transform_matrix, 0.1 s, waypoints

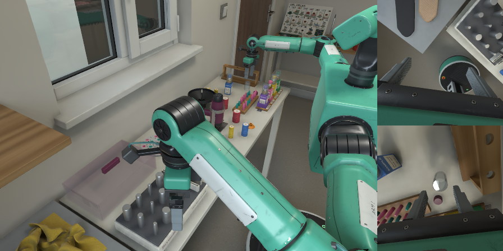R 490 -659 98, 0 1 -100, -32 -95 -1, 51. L 420 554 315, 1 2 -100, 35 -94 -1, 110. Base. Camera 252 912 783, 31 -77 -56, -93 -37 0
right matrix: 0.948 -0.319 0.003 0.490 -0.319 -0.948 0.011 -0.659 0.000 -0.011 -1.000 0.098; gripper: 0.051
left matrix: 0.938 0.346 0.012 0.420 0.346 -0.938 0.016 0.554 0.016 -0.011 -1.000 0.315; gripper: 0.110
base: 0.000 0.000 0.000

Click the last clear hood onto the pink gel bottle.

right matrix: 0.948 -0.318 0.007 0.491 -0.318 -0.948 0.006 -0.658 0.005 -0.008 -1.000 0.097
left matrix: 0.938 0.346 0.013 0.420 0.346 -0.938 0.009 0.554 0.016 -0.004 -1.000 0.315
